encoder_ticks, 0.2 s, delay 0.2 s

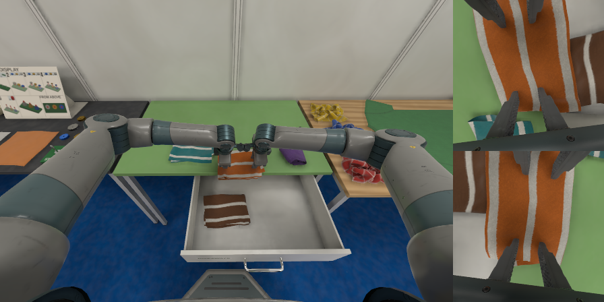R joints 72 32 -94 103 54 -75 -14, 639 -134 824, 31 1 -95, 95 1 31, 39. L joints 76 16 -100 95 56 -76 -3, 638 7 824, 32 0 -95, -95 -1 -32, 38. Torso joints 744. Base. Head 0 48. Camera 133 0 1468, 67 0 -74, 0 -100 0
2862,2417,980,3223,2657,1190,1891,39,2911,2230,909,3132,2681,1184,2015,38,744,0,0,2048,2049,2594

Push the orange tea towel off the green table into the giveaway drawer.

2851,2427,975,3262,2639,1178,1918,40,2904,2234,903,3161,2667,1173,2040,40,744,0,0,2048,2049,2594
